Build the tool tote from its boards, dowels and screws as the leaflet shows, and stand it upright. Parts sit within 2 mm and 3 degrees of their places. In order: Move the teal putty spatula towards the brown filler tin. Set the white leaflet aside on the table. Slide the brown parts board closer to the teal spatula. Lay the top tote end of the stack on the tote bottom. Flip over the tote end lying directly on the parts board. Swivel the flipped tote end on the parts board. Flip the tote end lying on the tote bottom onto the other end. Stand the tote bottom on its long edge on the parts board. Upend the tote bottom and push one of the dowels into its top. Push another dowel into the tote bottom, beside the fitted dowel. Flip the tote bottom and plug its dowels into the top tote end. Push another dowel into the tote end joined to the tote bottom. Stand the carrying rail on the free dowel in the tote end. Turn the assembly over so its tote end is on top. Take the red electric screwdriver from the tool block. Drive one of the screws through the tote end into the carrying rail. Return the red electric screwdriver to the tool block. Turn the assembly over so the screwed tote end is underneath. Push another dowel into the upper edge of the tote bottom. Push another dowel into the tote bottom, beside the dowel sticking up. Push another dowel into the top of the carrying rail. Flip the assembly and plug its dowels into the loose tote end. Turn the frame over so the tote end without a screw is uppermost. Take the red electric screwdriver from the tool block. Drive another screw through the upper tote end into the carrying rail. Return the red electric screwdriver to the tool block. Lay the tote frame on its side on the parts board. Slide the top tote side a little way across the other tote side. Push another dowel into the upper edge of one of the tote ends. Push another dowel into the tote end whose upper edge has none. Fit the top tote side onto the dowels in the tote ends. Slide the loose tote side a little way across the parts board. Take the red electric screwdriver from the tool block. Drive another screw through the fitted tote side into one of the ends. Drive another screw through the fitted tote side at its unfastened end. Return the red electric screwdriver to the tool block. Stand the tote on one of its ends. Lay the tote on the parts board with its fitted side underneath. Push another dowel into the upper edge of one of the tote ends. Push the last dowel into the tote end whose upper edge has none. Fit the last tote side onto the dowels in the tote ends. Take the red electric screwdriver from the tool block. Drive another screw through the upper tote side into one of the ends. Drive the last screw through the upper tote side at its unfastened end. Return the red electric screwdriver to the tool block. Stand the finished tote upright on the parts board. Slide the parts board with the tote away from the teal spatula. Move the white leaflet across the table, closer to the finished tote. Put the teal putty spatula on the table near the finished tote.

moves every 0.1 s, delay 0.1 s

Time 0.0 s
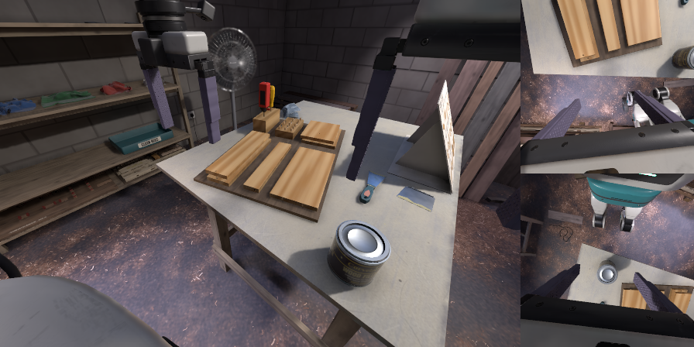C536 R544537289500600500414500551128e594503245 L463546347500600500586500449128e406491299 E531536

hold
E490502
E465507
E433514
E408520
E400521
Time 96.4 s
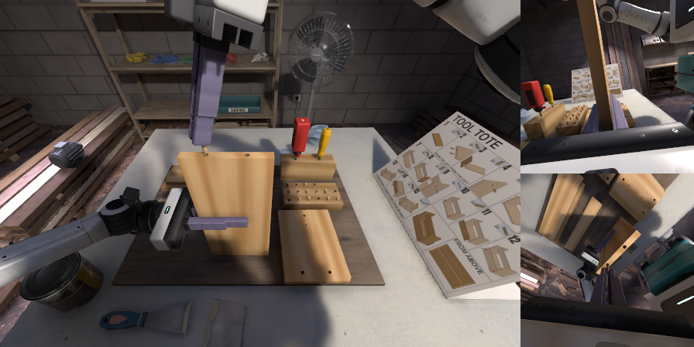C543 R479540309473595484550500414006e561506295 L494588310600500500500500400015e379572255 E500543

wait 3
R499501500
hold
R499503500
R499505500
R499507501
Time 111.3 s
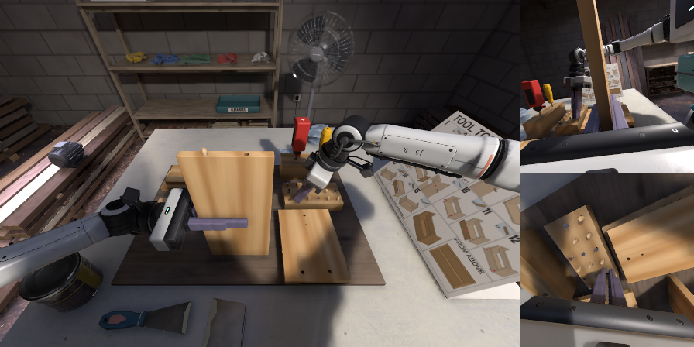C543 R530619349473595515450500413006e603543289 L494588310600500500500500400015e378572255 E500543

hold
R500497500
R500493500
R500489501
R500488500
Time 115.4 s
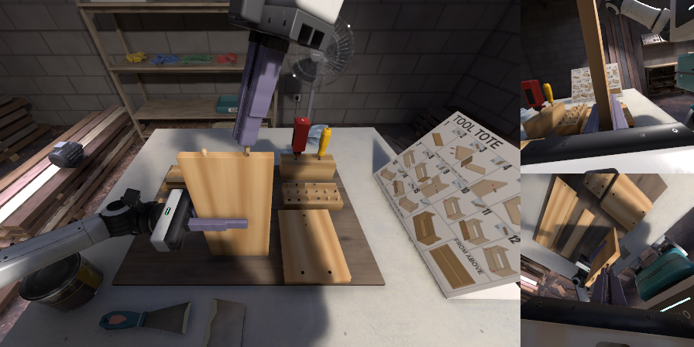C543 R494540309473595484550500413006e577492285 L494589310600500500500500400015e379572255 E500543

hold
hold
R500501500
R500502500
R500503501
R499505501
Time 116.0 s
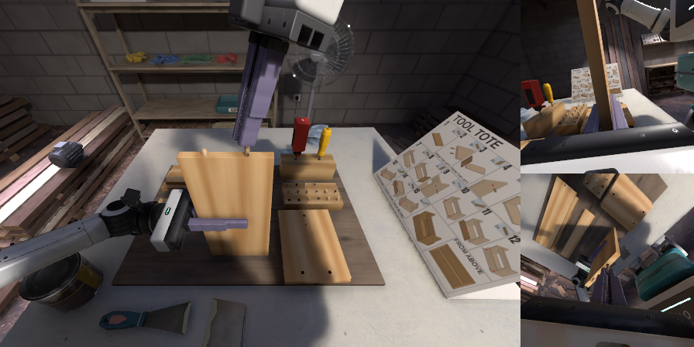C543 R494540309473595485550500413006e577492285 L494589310600500500500500400015e379572255 E500543

R499506500
R500507499
R500506500
R500505500
L500501500
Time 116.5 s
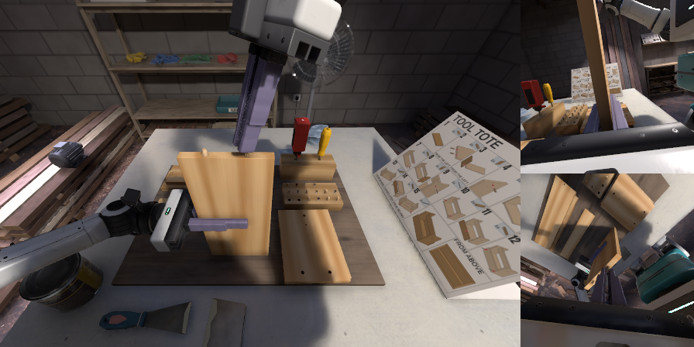C543 R494543309473595485550500413006e578493286 L494589310600500500500500400015e379572255 E500543

R501502500
hold
hold
R502499501500500499516
R501497500
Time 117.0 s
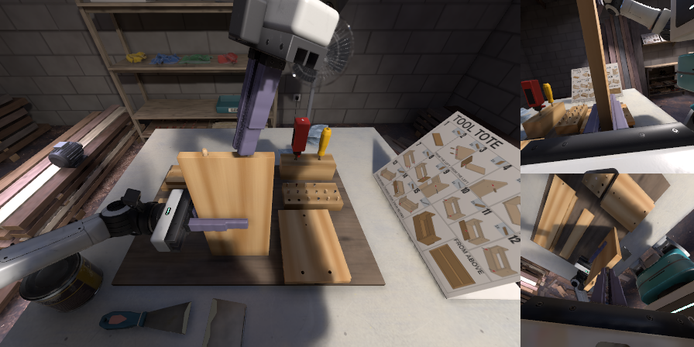C543 R494544309473595484550500413006e578494286 L494589310600500500500500400015e379572255 E500543

R500497500
R499499500500499500500
R500499500501495499500
R500499500502490497500
R500498499503483493500
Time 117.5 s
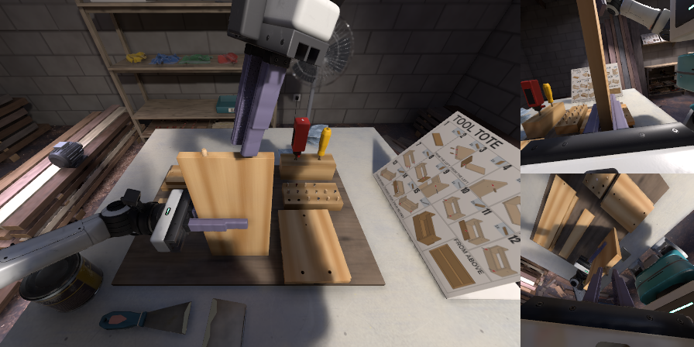C543 R494543309474595484553500415022e577493286 L494589310600500500500500400015e379572255 E500543

R500497499503477491500
R500496499503474490500
R501496500504473489500
R500495500504472489500
R500496501504473490500e469491491
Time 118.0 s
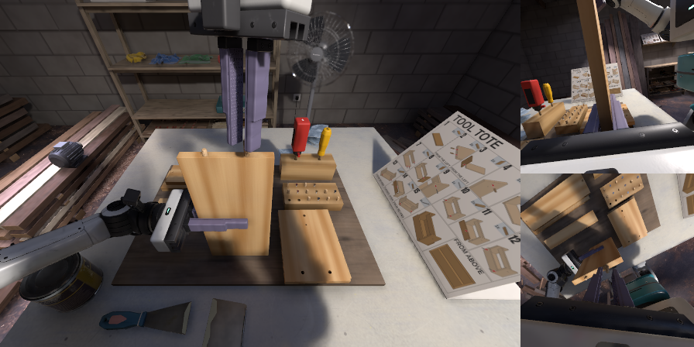C543 R495541309498599484583493445022e561492287 L494589310600500500500500400015e379572255 E500543

R498497502504473490500e470484484
R496498501504473490500e471486484
R493502502504476491500e475494489
R492505503503481493500
R495507502502489496500
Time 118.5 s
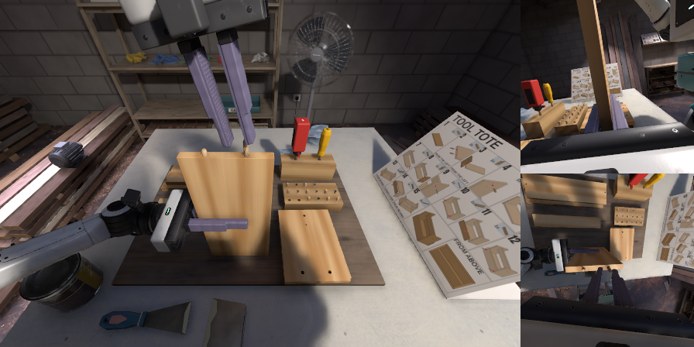C543 R493540309522597496597478491022e545487281 L494589310600500500500500400015e379572255 E500543

R498509500
R499510500
R499512501
R500514501
R500515501
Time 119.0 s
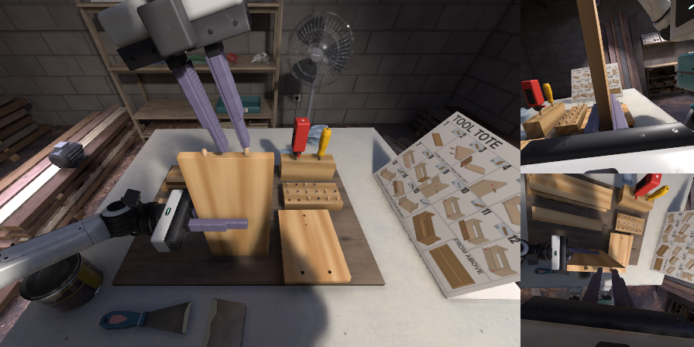C543 R491542310526596501596474500023e542488281 L494589310600500500500500400015e379572255 E500543

R501515501
R502515502
R502515502
R502515502
R502516502
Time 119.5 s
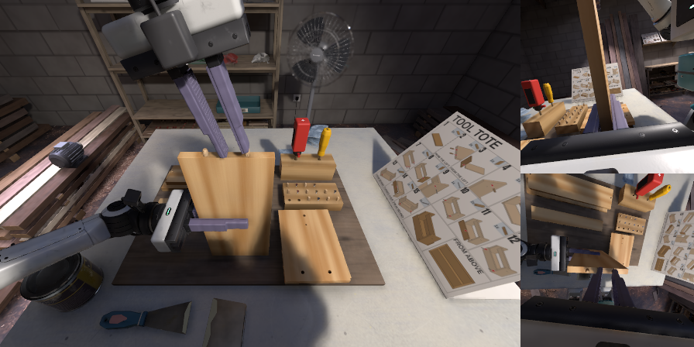C543 R491545310526596501596474500022e542488281 L494589310600500500500500400015e379572255 E500543

R501516502
R502517502
R503519502
R502520502
R502521503
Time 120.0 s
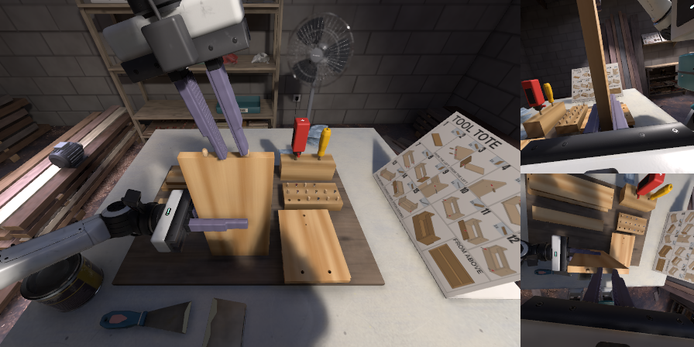C542 R491545310525597501597475500022e543488282 L494589311600500501501500400015e379572255 E500543

R503520503
R503518502
R502512502
R502506502
R502505502
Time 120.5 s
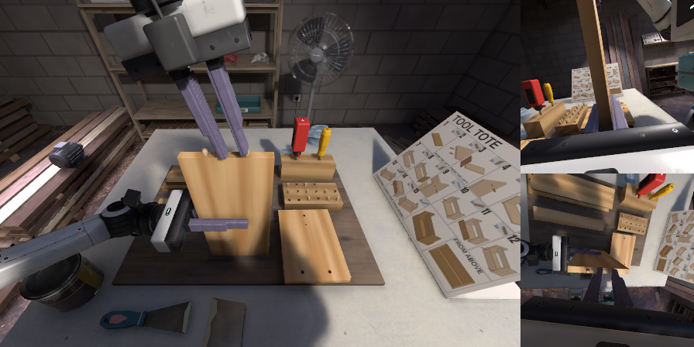C543 R491545310525597501597475500022e543488282 L494589310600500501501500400015e379572255 E500543

hold
hold
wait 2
R502503501
R502501501
R502496501
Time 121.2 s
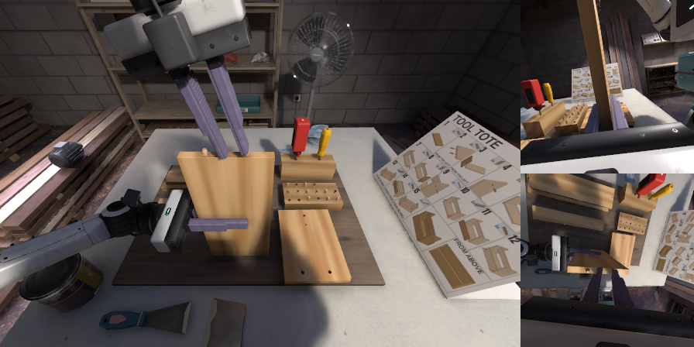C543 R491545310525597500597475500022e543488281 L494589310600500500500500400015e379572255 E500543

R502490501
R502485501500501501500
R505484504500502501500e501492493
R513489511500505503500e510491494
R521497517500508506540e524495501 L500500500
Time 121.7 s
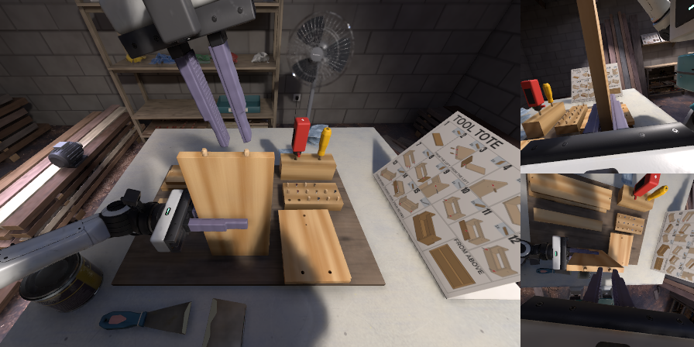C543 R493539311525597500597475498022e543486279 L494589310600500500500500400015e379572255 E500543

R530506524500512508540 L500498500
R536514529500514509540 L501495500499500500500e500502498
R538521528499515510540 L502489500496500500500e500502497
R538526525498516509540 L505483498491500500500e500501498
R538531522497517508540 L510475496482500500500e500499500
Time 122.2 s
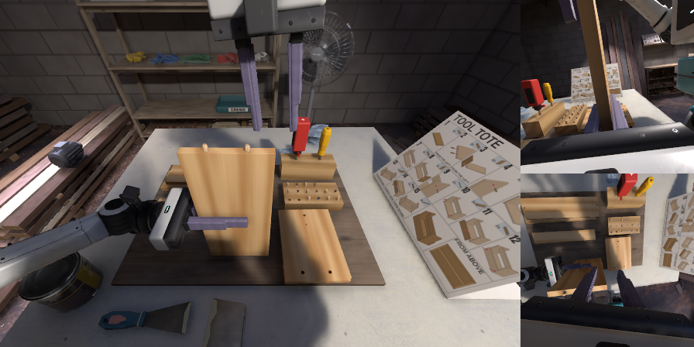C543 R509543324509599495597490476059e563487283 L494587310600500500500497400015e378572254 E500543

R537535519496517507538 L515469494473500499500e500499502
R537539515495517506500 L517466493468500499500e501498505
R537542511495517506500 L517466493467500499500e502499506
R537542505494516506500 L517470493466500499500e504500507
R539539500494516505500 L518475493466500499500e506502509
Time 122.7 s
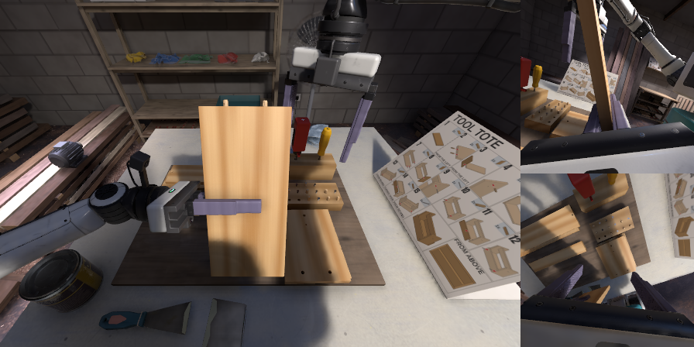C543 R530564334492599487584499446115e585499287 L502571307600500501501448414015e379571256 E500543

R542535495494515505500 L518484493466500500500e506501510
R543532490494514506500 L517492493466500500500e506500510
R543527486494513507500 L517496493466500499500e506500509
R541523483495511506500 L517498493466500499500e506497511
R531516486497508504500 L518499493467500500500e505497511
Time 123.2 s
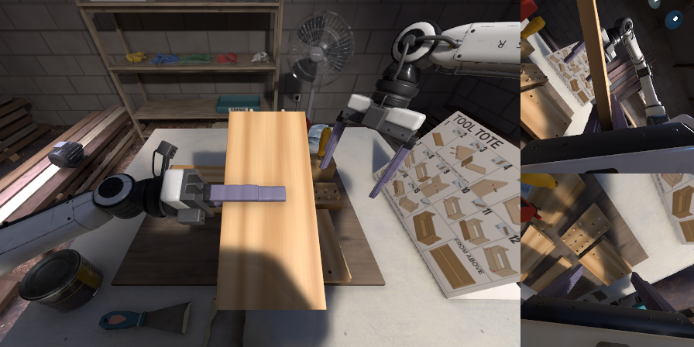C543 R553583330476595479566500425115e607510280 L512563303600500501501407464015e382571261 E500543

R519510491498505502500 L517499494467500500500
R508505496 L516498494466500499500
R502502499499500500500 L517498494466500499500e508495513
L517499494467500500500e509496513
L517499494467500500500e509495514
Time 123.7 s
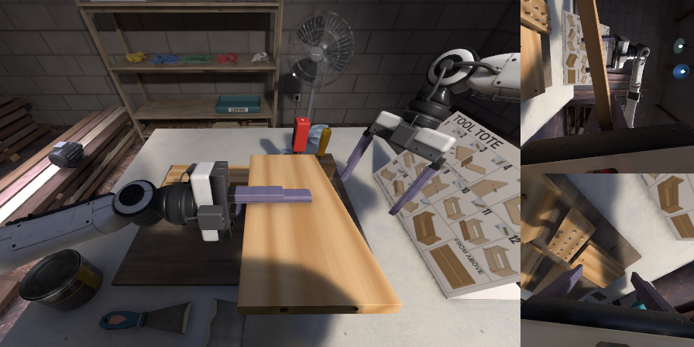C543 R562588326470593478559500419115e616515274 L522563300600500502499404529015e386568269 E500543

L517500495466500500500e510495514
L518501494466500500500e511496514
L517504494467500499500e512498512
L517507495466500499500e512500511
L517508495466500500500e513503510
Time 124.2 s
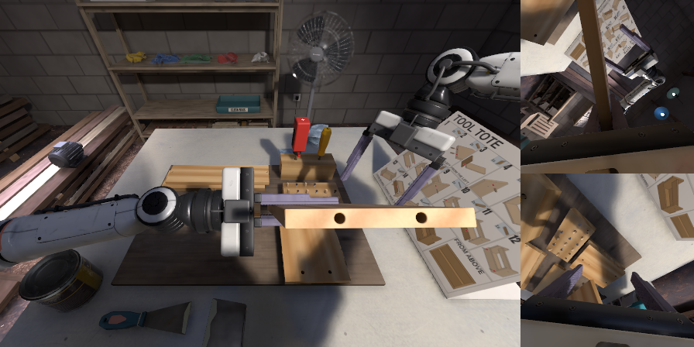C543 R562588326470593478559500420115e616515274 L531564297600500502499442581015e391566276 E500543

L517509495468500500500e513503510
L514510496472500500500e512504507
L511511497478500500500e509508503
L506514497487500500500
L503514498495500500500
